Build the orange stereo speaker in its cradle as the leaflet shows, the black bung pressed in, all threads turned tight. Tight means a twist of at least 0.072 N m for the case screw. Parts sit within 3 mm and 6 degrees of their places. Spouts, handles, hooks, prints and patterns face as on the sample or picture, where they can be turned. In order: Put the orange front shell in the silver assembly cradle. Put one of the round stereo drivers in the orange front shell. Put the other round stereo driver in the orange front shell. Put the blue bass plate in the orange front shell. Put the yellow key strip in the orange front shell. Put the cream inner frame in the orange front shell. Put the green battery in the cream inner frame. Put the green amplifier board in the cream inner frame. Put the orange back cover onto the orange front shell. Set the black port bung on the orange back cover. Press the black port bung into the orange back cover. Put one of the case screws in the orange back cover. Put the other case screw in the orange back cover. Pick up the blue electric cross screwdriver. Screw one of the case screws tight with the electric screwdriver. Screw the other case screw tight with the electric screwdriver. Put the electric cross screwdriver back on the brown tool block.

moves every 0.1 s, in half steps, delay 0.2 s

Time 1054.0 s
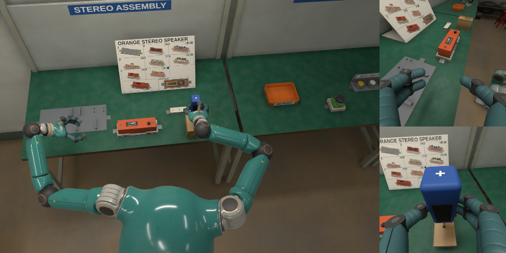C559 R524840484490549586599500512035t500474645i512526646m488526646e599838424 L388864462573557537546499411060t500539638i512462639m488462639e367866377

hold
hold
hold
R500508500
R500520500
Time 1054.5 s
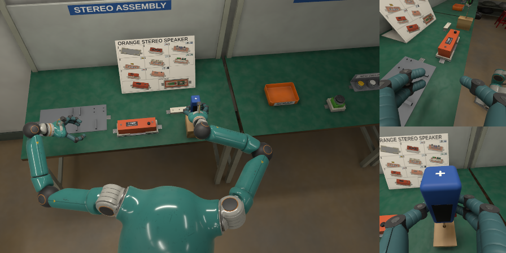C559 R524841484490549586599500512035t500474645i512526646m488526646e599839423 L388864462573557537546499411060t500539638i512462639m488462639e367866377

R498534499t500537482m500468486e501532496
R500540497e497546495
R500542497e498546493
R500538500e498544490
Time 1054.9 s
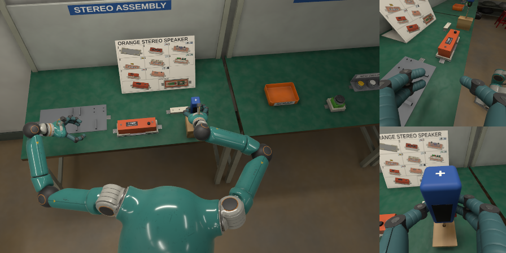C559 R524845484490549586599500512035t500474645i512526646m488526646e599842423 L388864462573557537546499411060t500539638i512462639m488462639e367866377

R500528500e496538492
R500518500e494530495
R500512497
R500506500t500529489i500475491m500475491
